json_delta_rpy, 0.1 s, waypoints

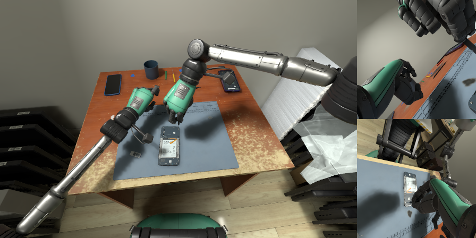R 463 -6 845, 11 5 -99, -84 54 -6, 0, tips 13 38 125, 21 48 122, 4 54 123, -9 33 67, -19 34 62. L 582 95 824, 73 -26 -63, -52 38 -76, 10, tips 17 -29 107, 18 -65 108, 6 -43 74, -10 -40 66, -21 -40 60. Base. Head 0 44. Camera 148 0 1258, 60 0 -80, 0 -100 0

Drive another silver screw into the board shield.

{"right": {"position": {"x": 0.5, "y": 0.0, "z": -1.2}, "rotation": {"roll": 0.0, "pitch": 0.0, "yaw": -4.0}, "thumb": {"thumb_x": -2.0, "thumb_y": 8.0, "thumb_z": -2.8}, "index": {"index_x": -0.4, "index_y": -1.5, "index_z": -0.5}, "middle": {"middle_x": 0.7, "middle_y": -5.8, "middle_z": -3.1}, "ring": {"ring_x": -0.2, "ring_y": 0.0, "ring_z": -0.4}, "little": {"little_x": 1.0, "little_y": 0.1, "little_z": 0.3}}, "left": {"position": {"x": 0.4, "y": 0.5, "z": -0.2}, "thumb": {"thumb_x": 0.0, "thumb_y": 0.5, "thumb_z": 0.3}, "index": {"index_x": 0.1, "index_y": 0.6, "index_z": -0.1}, "middle": {"middle_x": -0.1, "middle_y": -0.1, "middle_z": 0.2}, "ring": {"ring_x": -0.1, "ring_y": -0.4, "ring_z": -0.7}, "little": {"little_x": -0.7, "little_y": 0.2, "little_z": -0.8}}, "base": {"forward": 0.7, "left": -0.1, "turn_left": 0.0}, "head": {"pan": 0.1, "tilt": 0.0}}
